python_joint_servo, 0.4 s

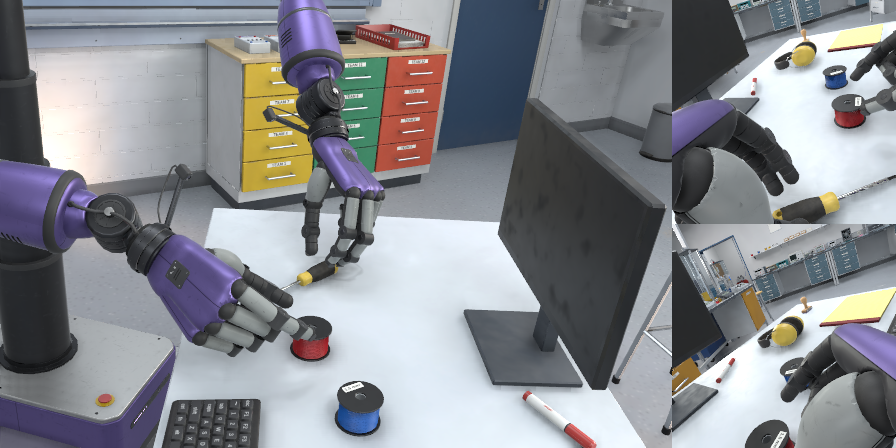R joints -1 13 -10 87 -36 -22 118, 829 -382 80, 73 44 -52, 56 -82 10, 59, tips 27 23 218, 27 140 220, 11 76 130, -18 70 116, -38 68 104. L joints 75 5 -128 59 31 -2 95, 818 -103 61, -10 -34 -93, -84 53 -11, 47, tips 27 -45 217, 41 -119 219, 11 -118 219, -17 -70 116, -37 -69 104. Torso joints 703. Camera 1075 -1304 722, -18 88 -44, 97 23 8
right.servo_j([-0.010, 0.222, -0.168, 1.512, -0.636, -0.386, 2.059])
right.gripper.move(0.059)
right.move_thumb(0.027, 0.023, 0.218)
right.move_index(0.027, 0.140, 0.220)
right.move_middle(0.011, 0.076, 0.130)
right.move_ring(-0.018, 0.070, 0.116)
right.move_little(-0.038, 0.068, 0.104)
left.servo_j([1.309, 0.092, -2.240, 1.036, 0.533, -0.042, 1.662])
left.gripper.move(0.047)
left.move_thumb(0.027, -0.045, 0.217)
left.move_index(0.041, -0.119, 0.219)
left.move_middle(0.011, -0.118, 0.219)
left.move_ring(-0.017, -0.070, 0.116)
left.move_little(-0.037, -0.069, 0.104)
torso.move(0.703)

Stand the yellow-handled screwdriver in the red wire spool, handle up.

right.servo_j([0.052, 0.131, -0.124, 1.372, -0.756, -0.320, 2.092])
right.gripper.move(0.052)
right.move_thumb(0.027, 0.027, 0.218)
right.move_index(0.027, 0.137, 0.220)
right.move_middle(0.012, 0.076, 0.130)
right.move_ring(-0.018, 0.071, 0.116)
right.move_little(-0.036, 0.068, 0.104)
left.servo_j([1.235, 0.066, -2.195, 0.966, 0.502, -0.051, 1.634])
left.gripper.move(0.035)
left.move_thumb(0.027, -0.056, 0.215)
left.move_index(0.040, -0.113, 0.218)
left.move_middle(0.011, -0.113, 0.218)
left.move_ring(-0.017, -0.071, 0.110)
left.move_little(-0.036, -0.069, 0.100)
